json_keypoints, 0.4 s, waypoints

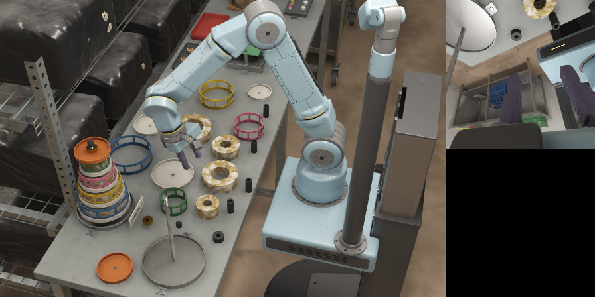R 401 182 228, -32 10 -94, -29 -96 0, 43. Base. Camera -85 1289 1382, 24 -70 -68, -95 -30 -3
{"arm": {"points": [439.6, 170.4, 340.9, 409.8, 212.4, 228.0, 391.6, 152.1, 227.9]}, "base": [0.0, 0.0, 0.000]}

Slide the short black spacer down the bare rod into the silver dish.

{"arm": {"points": [395.2, 197.5, 190.6, 352.2, 258.5, 91.4, 321.1, 203.7, 91.2]}}
